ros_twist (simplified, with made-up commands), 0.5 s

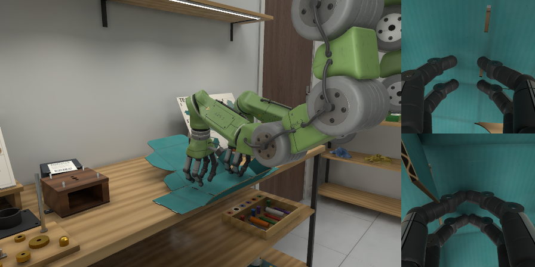R 495 -68 22, 8 14 -99, -2 99 14, 0, tips 18 -8 144, 18 4 144, -18 6 144, -18 -6 144. L 518 90 35, 12 -12 -98, 0 99 -12, 25, tips 18 19 147, 18 -22 147, -18 -21 147, -18 21 147. Base. Camera -120 741 377, 68 -70 -20, -72 -70 -1

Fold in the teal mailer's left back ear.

right_twist: {linear: {x: 0.044, y: 0.027, z: -0.022}, angular: {x: -0.25, y: -0.13, z: -0.03}}
right_gripper: {position: 0.030}
right_thumb: {thumb_x: 0.000, thumb_y: -0.018, thumb_z: 0.004}
right_index: {index_x: 0.000, index_y: 0.024, index_z: 0.004}
right_middle: {middle_x: 0.000, middle_y: 0.024, middle_z: 0.004}
right_ring: {ring_x: 0.000, ring_y: -0.024, ring_z: 0.004}
left_twist: {linear: {x: 0.009, y: 0.212, z: 0.006}, angular: {x: -0.84, y: 0.04, z: -0.06}}
left_gripper: {position: 0.006}
left_thumb: {thumb_x: 0.000, thumb_y: -0.017, thumb_z: 0.001}
left_index: {index_x: 0.000, index_y: 0.016, index_z: 0.000}
left_middle: {middle_x: 0.000, middle_y: 0.016, middle_z: 0.000}
left_ring: {ring_x: 0.000, ring_y: -0.014, ring_z: 0.000}
cmd_vel: {linear: {x: 0.000, y: 0.000}, angular: {z: 0.000}}
